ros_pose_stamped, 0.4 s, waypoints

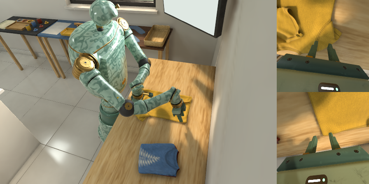R 588 -115 55, 31 -1 -95, 0 100 -1, 39. L 301 -119 65, 0 3 -100, -1 -100 -3, 33. Base. Camera 638 -839 1015, -30 64 -71, 94 34 -9
right_pose: {position: {x: 0.5885, y: -0.1145, z: 0.0546}, orientation: {x: 0.000, y: 0.988, z: -0.004, w: 0.155}}
right_gripper: {position: 0.0394}
left_pose: {position: {x: 0.3005, y: -0.1185, z: 0.0648}, orientation: {x: -1.000, y: 0.003, z: 0.002, w: 0.014}}
left_gripper: {position: 0.0330}
base: {forward: 0.0000, left: 0.0000, turn_left: 0.000}

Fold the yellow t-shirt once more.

right_pose: {position: {x: 0.5909, y: -0.1140, z: 0.0410}, orientation: {x: 0.000, y: 0.988, z: -0.004, w: 0.156}}
left_pose: {position: {x: 0.2969, y: -0.1539, z: 0.0512}, orientation: {x: -1.000, y: 0.002, z: 0.000, w: -0.015}}
left_gripper: {position: 0.0440}
